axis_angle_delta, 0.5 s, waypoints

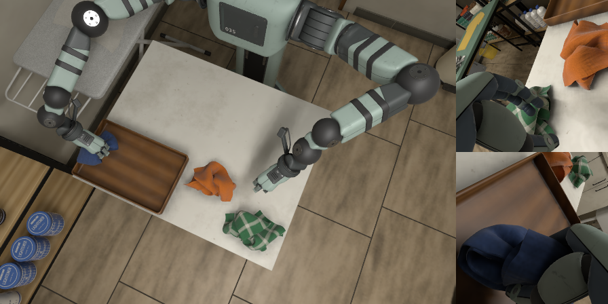R 604 -299 59, 11 -5 -99, 4 100 -5, 19, tips 13 19 104, 18 51 106, 4 51 105, -11 46 102. L 493 241 144, -1 0 -100, -86 50 1, 32, tips 12 -17 105, 20 -61 106, 6 -62 106, -9 -34 55. Base. Camera 687 214 1065, -24 -12 -96, -42 91 -1

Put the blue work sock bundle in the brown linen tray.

right position: -0.1 0.0 -4.1; rotation: -0.49 -0.87 0.03 2.8; gripper: 1.8; thumb: 0.0 0.1 0.0; index: 0.0 0.0 -0.1; middle: 0.0 0.0 0.0; ring: 0.0 0.0 0.0
left position: 0.0 0.0 0.0; gripper: 3.2; thumb: 0.0 0.0 0.0; index: 0.0 0.0 0.0; middle: 0.0 0.1 0.0; ring: 0.0 0.0 0.0
base: 0.0 0.0 0.0
